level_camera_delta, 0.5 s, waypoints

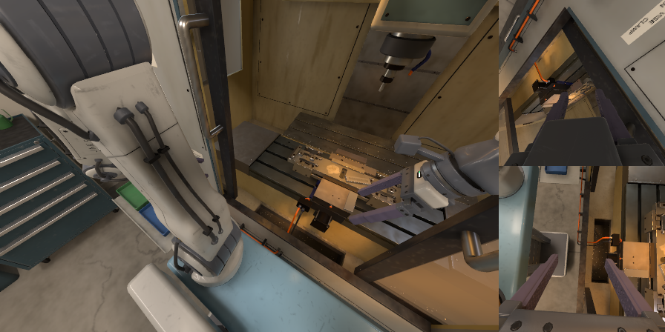R 254 335 197, -35 91 21, 59 4 81, 80. L -155 396 367, 59 64 49, -34 -36 87, 46. Camera 603, 0 72 69, 100 0 0

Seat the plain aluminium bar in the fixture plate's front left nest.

R500500500 L655465463499573518500
